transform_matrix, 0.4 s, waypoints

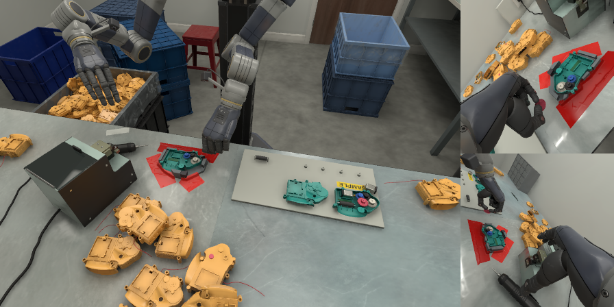R 513 -240 193, 24 24 -94, 66 67 34, 96, tips 15 -12 123, 21 106 124, 4 106 125, -13 107 122, -28 104 102. L 533 58 63, -1 0 -100, -94 34 1, 0, tips 18 -35 106, 19 -55 108, 7 -44 68, -10 -41 60, -22 -41 54. Base. Camera 1067 217 611, -69 -15 -71, -22 98 0
right matrix: -0.709 0.664 0.239 0.513 0.706 0.665 0.244 -0.240 0.003 0.342 -0.940 0.193; gripper: 0.096; thumb: 0.015 -0.012 0.123; index: 0.021 0.106 0.124; middle: 0.004 0.106 0.125; ring: -0.013 0.107 0.122; little: -0.028 0.104 0.102
left matrix: -0.344 -0.939 -0.006 0.533 -0.939 0.344 0.004 0.058 -0.001 0.007 -1.000 0.063; gripper: 0.000; thumb: 0.018 -0.035 0.106; index: 0.019 -0.055 0.108; middle: 0.007 -0.044 0.068; ring: -0.010 -0.041 0.060; little: -0.022 -0.041 0.054
base: 0.000 0.000 0.000

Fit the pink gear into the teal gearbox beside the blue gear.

left matrix: -0.409 -0.912 -0.002 0.552 -0.912 0.409 0.004 -0.013 -0.003 0.003 -1.000 0.053; thumb: 0.018 -0.037 0.105; index: 0.019 -0.053 0.107; middle: 0.007 -0.044 0.067; little: -0.021 -0.040 0.054
